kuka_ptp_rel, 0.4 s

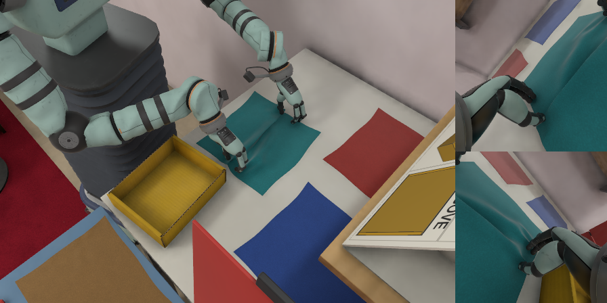R joints 31 10 -43 86 21 -99 98, 489 -51 13, 2 -1 -100, 96 -28 2, 27, tips 13 21 104, 18 61 105, 3 60 105. L joints 31 24 -30 82 41 -67 38, 549 156 14, 2 -1 -100, -96 28 -2, 32, tips 12 -16 105, 18 -60 105, 4 -60 105. Torso joints 314. Base. Camera 739 -505 780, -29 50 -81, 87 49 -1

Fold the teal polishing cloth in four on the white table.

R: GRIP(26.1)
R: SET_thumb({thumb_x 0.2, thumb_y 10.8, thumb_z -1.6})
R: SET_index({index_x -0.4, index_y -5.8, index_z -1.2})
R: SET_middle({middle_x 0.3, middle_y -1.6, middle_z -0.4})
L: GRIP(28.2)
L: SET_thumb({thumb_x 1.0, thumb_y -9.7, thumb_z -1.5})
L: SET_index({index_x -0.2, index_y 2.8, index_z -0.5})
L: SET_middle({middle_x 0.0, middle_y 2.1, middle_z 0.1})
